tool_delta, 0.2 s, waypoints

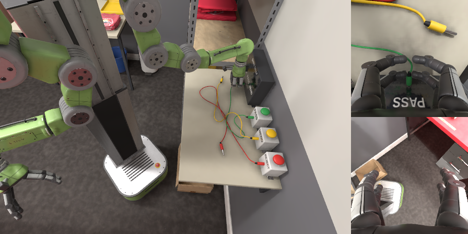R -480 687 126, 49 79 -36, -65 7 -76, 126, tips 18 -74 147, 18 74 147, -18 74 147, -18 -74 147. L 379 746 773, 11 99 0, 8 -1 100, 8, tips 19 12 130, 18 -12 130, -18 -12 131, -18 12 130. Base. Camera 776, 2 82 57, 100 -2 0

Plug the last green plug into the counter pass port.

R500500500500500500500 L499500500500501500496t500497498i500507497m500507497r500493497 B500500500
